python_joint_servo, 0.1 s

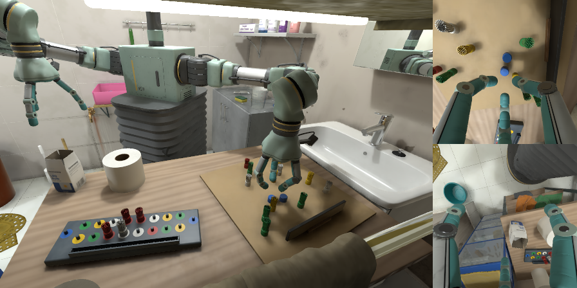R joints 105 25 -83 103 -117 124 127, 448 -81 202, 0 0 -100, 0 100 0, 142, tips 0 -82 147, 71 41 147, -71 41 147. L joints 87 91 -82 98 -128 116 38, 346 582 78, 0 0 -100, 33 94 0, 30, tips 0 23 146, 20 -12 147, -20 -12 146. Torso joints 257. Base. Camera 784 590 413, -81 -32 -48, -38 92 3
right.servo_j([1.838, 0.442, -1.444, 1.800, -2.037, 2.170, 2.211])
right.gripper.move(0.142)
right.move_thumb(0.000, -0.082, 0.147)
right.move_index(0.071, 0.041, 0.147)
right.move_middle(-0.071, 0.041, 0.147)
left.servo_j([1.514, 1.589, -1.426, 1.702, -2.234, 2.027, 0.669])
left.gripper.move(0.030)
left.move_thumb(0.000, 0.023, 0.146)
left.move_index(0.020, -0.012, 0.147)
left.move_middle(-0.020, -0.012, 0.146)
torso.move(0.257)
base.move(0.000, 0.000, 0.000)

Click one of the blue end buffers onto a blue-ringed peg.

right.servo_j([1.838, 0.442, -1.445, 1.799, -2.037, 2.170, 2.210])
left.servo_j([1.493, 1.602, -1.441, 1.698, -2.212, 1.977, 0.660])
left.gripper.move(0.031)
left.move_thumb(0.000, 0.023, 0.147)
left.move_middle(-0.020, -0.012, 0.147)
